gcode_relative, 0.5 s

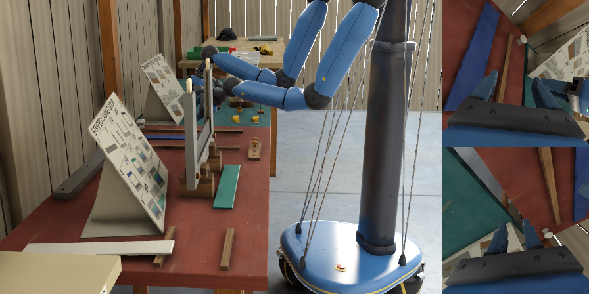R 569 -361 88, 36 -8 -93, 57 81 15, 34. L 582 -212 93, 60 -61 -52, -24 -76 61, 73. Base. Camera 794 1711 555, -16 -94 -30, -99 17 -1

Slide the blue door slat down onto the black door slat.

M100 (base) 8.1 -19.2 0.1
